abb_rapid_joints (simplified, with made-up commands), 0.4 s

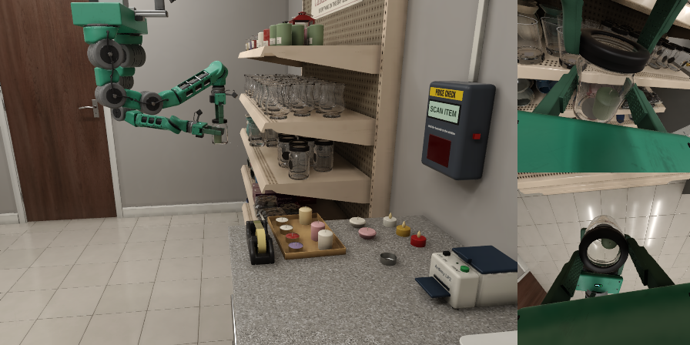R joints -30 0 61 53 115 154 133, 449 23 145, 0 0 -100, 19 -98 -1, 74. L joints -37 -37 25 101 -67 -29 -96, 457 18 91, 97 -21 -14, -21 -98 0, 74. Torso joints 434. Base. Camera 447 -1922 440, 10 95 -28, 99 -10 -1
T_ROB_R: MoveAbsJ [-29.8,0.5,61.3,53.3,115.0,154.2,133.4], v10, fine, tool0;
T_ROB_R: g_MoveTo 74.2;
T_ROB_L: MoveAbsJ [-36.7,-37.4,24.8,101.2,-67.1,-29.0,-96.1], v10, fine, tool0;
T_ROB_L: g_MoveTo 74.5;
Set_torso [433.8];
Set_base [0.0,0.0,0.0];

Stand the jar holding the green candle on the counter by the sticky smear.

T_ROB_R: MoveAbsJ [-29.8,0.6,60.8,53.7,114.4,154.6,137.6], v10, fine, tool0;
T_ROB_R: g_MoveTo 59.5;
T_ROB_L: MoveAbsJ [-37.0,-37.0,24.4,101.1,-67.6,-30.3,-94.7], v10, fine, tool0;
T_ROB_L: g_MoveTo 60.0;
Set_torso [434.8];
